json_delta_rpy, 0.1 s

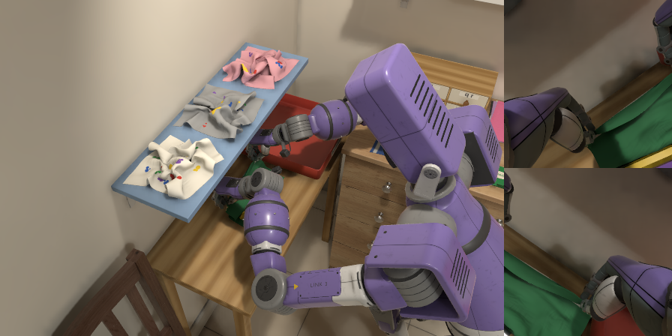R 631 -196 70, 20 1 -98, 98 1 20, 0, tips 16 43 122, 21 55 125, 4 53 124, -12 50 121. L 624 2 70, 20 0 -98, -98 2 -20, 0, tips 16 -44 122, 20 -57 125, 4 -55 124, -12 -53 122. Base. Camera 117 732 1168, 34 -59 -73, -89 -46 -4

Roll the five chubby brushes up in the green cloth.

{"right": {"position": {"x": 7.3, "y": 0.2, "z": -2.2}}, "left": {"position": {"x": 8.8, "y": -0.4, "z": -1.5}}}
